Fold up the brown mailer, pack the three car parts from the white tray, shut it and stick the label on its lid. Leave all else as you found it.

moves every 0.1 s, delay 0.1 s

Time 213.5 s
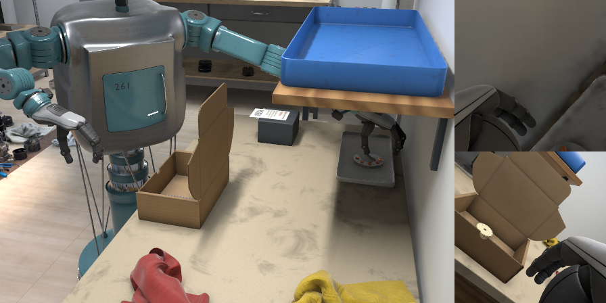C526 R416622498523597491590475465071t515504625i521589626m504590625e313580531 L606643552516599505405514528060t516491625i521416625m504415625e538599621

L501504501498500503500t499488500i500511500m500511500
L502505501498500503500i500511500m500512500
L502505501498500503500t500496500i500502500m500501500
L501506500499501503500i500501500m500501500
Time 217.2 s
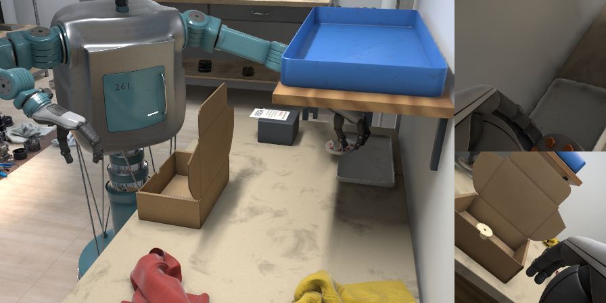C526 R416622498523597491590475465071t515504625i521589626m504590625e313581531 L582639555515599500416513553016t515470624i521439625m504440626e543601640

L441493507499520506500e502494524
L441492506500521505500e501495519
L440492506500521504500e501495514
L440491506501520504500
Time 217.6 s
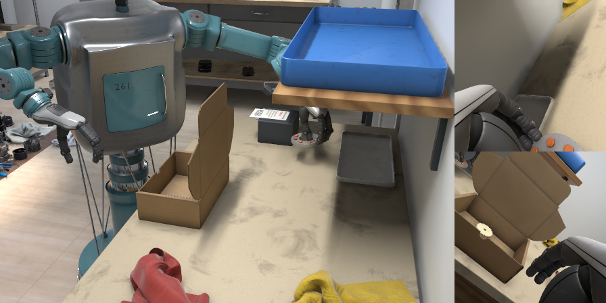C526 R415622498523597491590475465071t515504625i521589626m504590625e313581531 L557637557509600496434509575016t515470624i521439625m504440626e543598650

L441490506502520503500
L441489505502521501500
L440489505502522500500
L440489505503521500500
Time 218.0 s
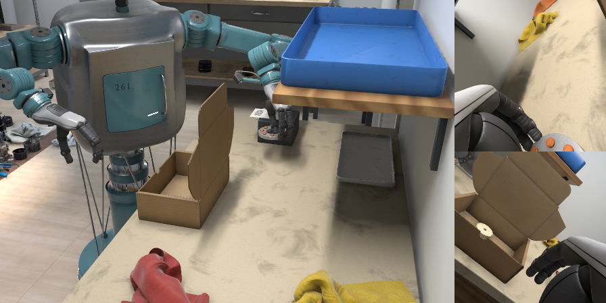C526 R416622498523597491590475465071t515504625i521589626m504590625e313581531 L532633559505600496459506591016t515470624i521439625m504440626e544597652

L441489505503520500500
L442490503503520500500
L445491498503519500500e497502465
L451494486502515500500
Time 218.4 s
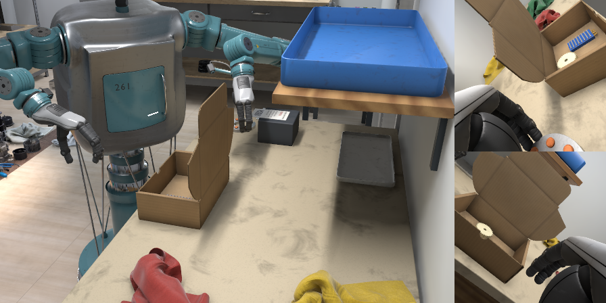C526 R415622498523597491590475465071t515504625i521589626m504590625e313581531 L507628561505600498488502599016t515470624i521439625m504440626e543599644

L459496474501511501500
L466499461500507502500
L471501451499504502500
L474502447498503502500
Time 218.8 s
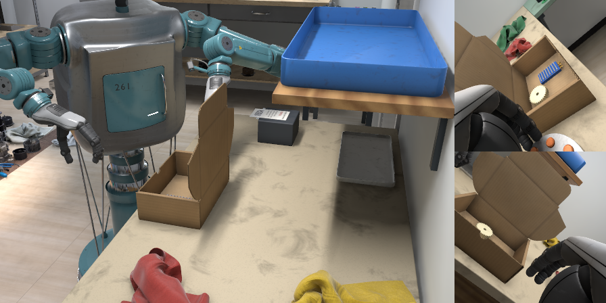C526 R416622498523597491590476465071t515504625i521589626m504590625e313581531 L489627551504600499505501600016t515470624i521439625m504440626e539601624

L475502446498502502500
L475502446498502502500
L476502447497502502500e471497462
L480502455e475496471
